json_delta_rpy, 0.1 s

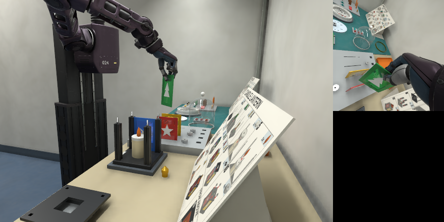R 495 -61 249, 5 3 -100, 55 83 6, 0, tips 12 35 104, 20 44 105, 5 45 105, -8 34 48, -18 34 44. Base. Camera 920 -757 287, -51 83 -20, 85 53 2

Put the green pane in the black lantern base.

{"arm": {"position": {"x": 5.4, "y": -19.1, "z": 2.8}, "rotation": {"roll": 0.1, "pitch": 0.0, "yaw": -5.1}, "little": {"little_x": -0.3, "little_y": 0.9, "little_z": -1.0}}}
